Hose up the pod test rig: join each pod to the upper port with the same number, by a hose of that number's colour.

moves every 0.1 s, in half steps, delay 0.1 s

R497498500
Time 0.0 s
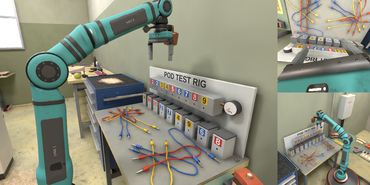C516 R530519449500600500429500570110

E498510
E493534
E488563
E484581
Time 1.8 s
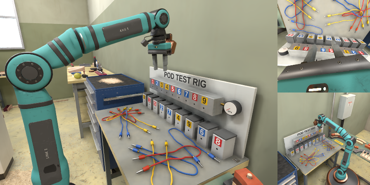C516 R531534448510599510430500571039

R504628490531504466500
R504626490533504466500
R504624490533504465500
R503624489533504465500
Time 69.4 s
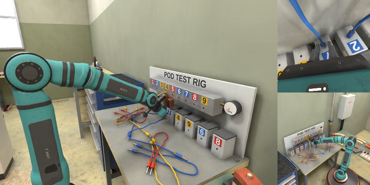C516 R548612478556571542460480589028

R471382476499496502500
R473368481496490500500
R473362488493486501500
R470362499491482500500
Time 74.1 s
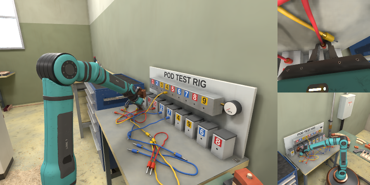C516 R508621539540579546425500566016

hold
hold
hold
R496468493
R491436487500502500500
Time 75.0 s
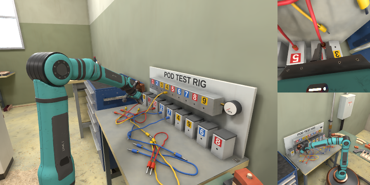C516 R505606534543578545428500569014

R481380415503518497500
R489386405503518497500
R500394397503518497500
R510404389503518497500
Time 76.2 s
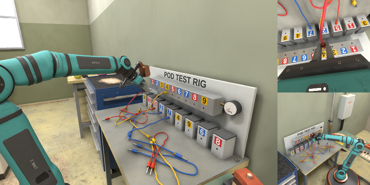C516 R517568481560573534451499587014

R618532454500514496500
R612536483
R597532502499504497500
R574524512
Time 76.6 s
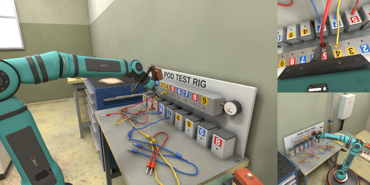C516 R535573473563572530458500591014

R545512512501502498500
hold
hold
hold
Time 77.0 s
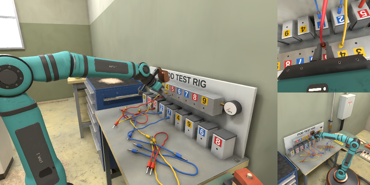C516 R543576475564571529459500591014

hold
hold
hold
R498498499
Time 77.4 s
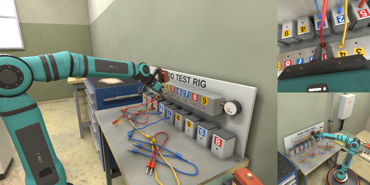C516 R543576475564571529459500591014

hold
hold
R498498499
hold
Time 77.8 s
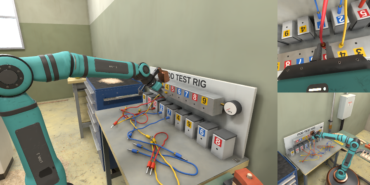C516 R543576475564571529459500591014

R500498500499500502500
R505498502497498507500
R511498505494498513500
R516498507
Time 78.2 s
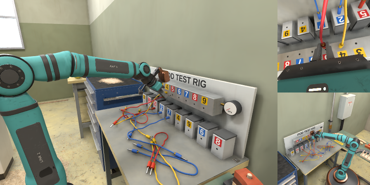C516 R544576476562573529458500591014

R518496508
R522498510
R525498512501500498500
R531498514502500496500
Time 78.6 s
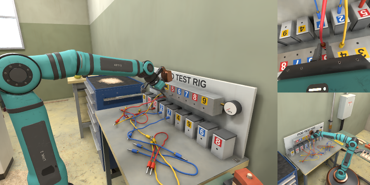C516 R546576477559576527458500591015

R540498518503498493500
R549500522505498489500
R556502526
R561508526506500487500
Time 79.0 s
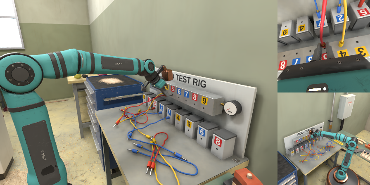C516 R547574477558577527458500591016

R553514524
R525504513
R517502510
hold
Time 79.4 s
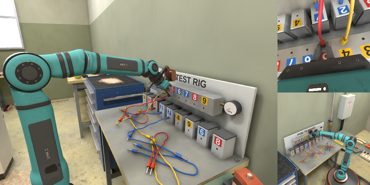C516 R553576480561575527459500591014

R514502508
R505500502501498498500
R498500499499498502500
R493498497498498504500
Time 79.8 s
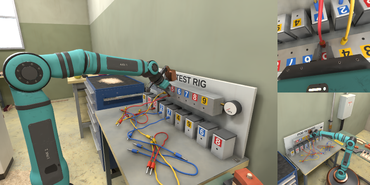C516 R553576480561575527458500591014

R489498495
hold
hold
hold
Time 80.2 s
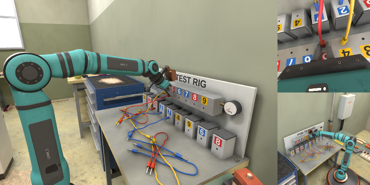C516 R553576480560575527458500591014

hold
R489498495498500504500
R491498496
R495498497499500502500
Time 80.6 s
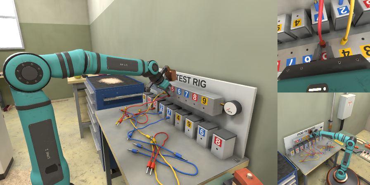C516 R553576480560575528458500591015

R502500501
R504500502
hold
hold
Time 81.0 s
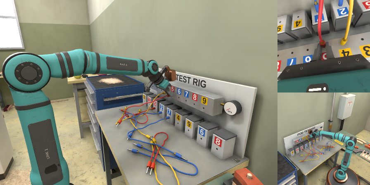C516 R553576480559576527458500591015

hold
hold
R498498499
hold
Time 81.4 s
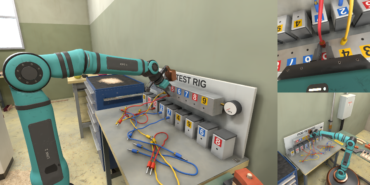C516 R553576480559576527458500591015

hold
hold
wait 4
R498498499500500500510
R498498499500500500508
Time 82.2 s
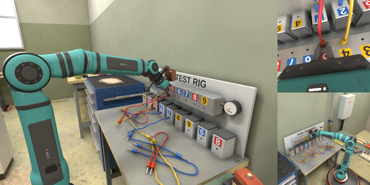C516 R553576480560576527458500591015

hold
hold
R497496497
R482498492
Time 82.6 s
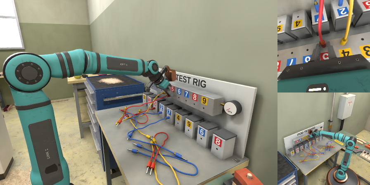C516 R553576480559576527458500591023

R465502484499500502500
R449502477
R444500474
R456500480499500502500
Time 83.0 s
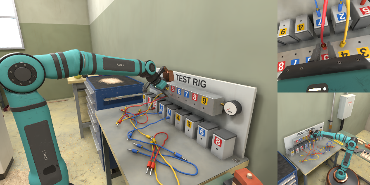C516 R547576477559576527458500591023

hold
hold
hold
hold
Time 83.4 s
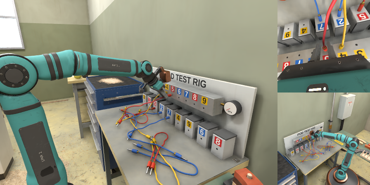C516 R543576475559577527458500591023

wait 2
R498496499502500501487
hold
R504496500
R510498502
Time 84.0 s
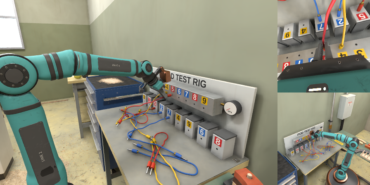C516 R543576476558577527458500591009

R515498505
R516498508
R516498508
R520498509
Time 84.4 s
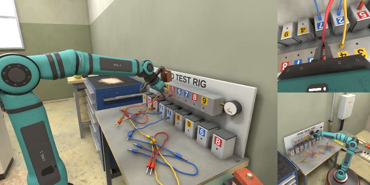C516 R545576476558577527458499591009

R524500509
R528500511
R528502511
R525500512
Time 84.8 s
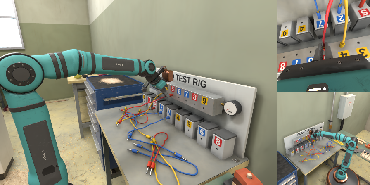C516 R547576477557577527458500591009

R522500510502500496500
hold
R522500510
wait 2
R513500506
R505500502
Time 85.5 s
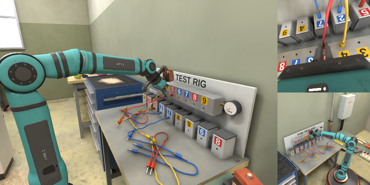C516 R548576477557578526458500591009

R500500500
R496500498
hold
hold
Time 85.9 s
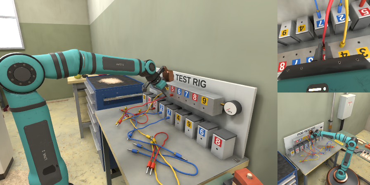C516 R547576477558577527458500591009

hold
hold
R498498499500500500518
hold
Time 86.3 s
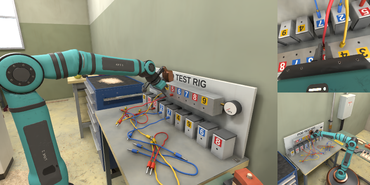C516 R547576477558577527458500591009

hold
hold
R491486496
R475466493
